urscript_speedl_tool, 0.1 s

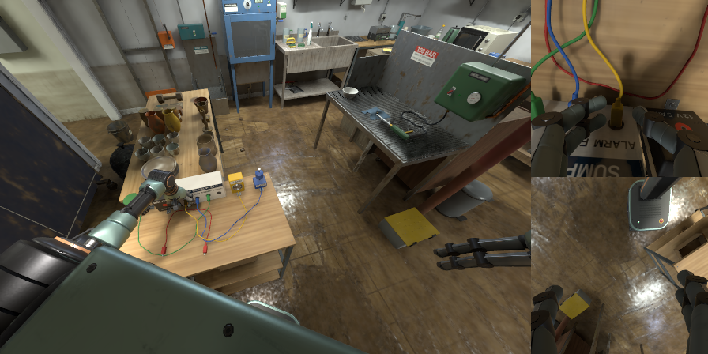R 392 336 69, 0 100 0, -95 0 31, 126, tips 0 -75 146, 12 74 147, -12 74 147. L -400 747 454, -5 99 15, -95 0 -31, 29, tips 0 23 145, 12 -23 147, -12 -23 147. Base. Camera 824, 0 77 64, 100 0 0

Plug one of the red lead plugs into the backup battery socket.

speedl(in_tool([0.005, 0.001, -0.002, 0.00, 0.00, 0.00]), a=5) # right
rq_move(0) # right
set_thumb([0.000, 0.000, 0.000]) # right
set_index([0.000, 0.000, 0.000]) # right
set_middle([0.000, 0.000, 0.000]) # right
speedl(in_tool([0.108, 0.072, -0.079, -0.16, 0.00, -0.89]), a=5) # left
rq_move(194) # left
set_thumb([0.000, 0.000, 0.000]) # left
set_index([0.000, 0.000, 0.000]) # left
set_middle([0.000, 0.000, 0.000]) # left
set_base([0.000, 0.000, 0.00])
